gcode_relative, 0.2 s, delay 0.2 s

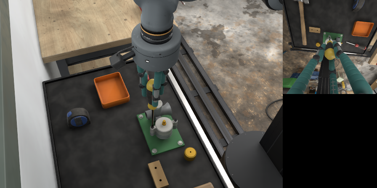R 689 32 1205, 1 -2 -100, 76 -65 2, 31. Base. Camera 850 457 1775, -18 -60 -78, -95 32 -2

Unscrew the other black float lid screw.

G91 G1 X0.0 Y0.0 Z0.0 A0.4 B0.2 C25.4 S0.9
